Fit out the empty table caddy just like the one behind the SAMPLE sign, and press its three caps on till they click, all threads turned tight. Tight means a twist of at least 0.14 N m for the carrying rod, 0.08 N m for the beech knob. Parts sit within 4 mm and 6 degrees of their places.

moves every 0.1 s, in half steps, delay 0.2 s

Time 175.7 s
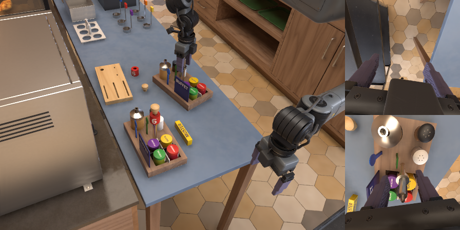C546 R519681506500600500553500585054e515566567 L572669361500600500462500592094e647620412

R493434503
R481450507500498500500
R456472519500492500500
R428490529502488499500
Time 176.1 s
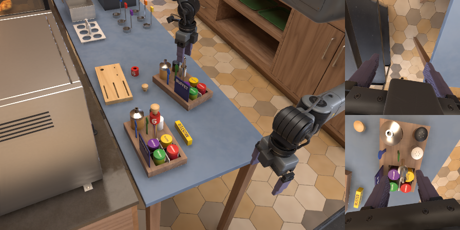C546 R518666506500600500552500585054e518559572 L572669361500600500462500592094e647620412

R403500538502486499500
R388502544500484500500
R385512547500484500500
R387528546500484500500
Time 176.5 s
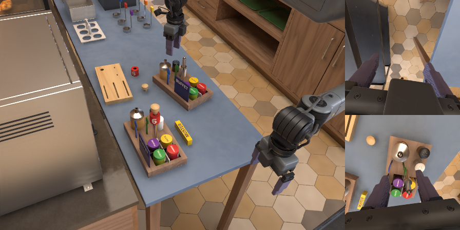C546 R501664513500600500544500590054e519556573 L572669361500600500462500592094e647620412

R392550542500484500500e467514469
R399568540500486500500
R411582535501488502500
R431590528501490502500
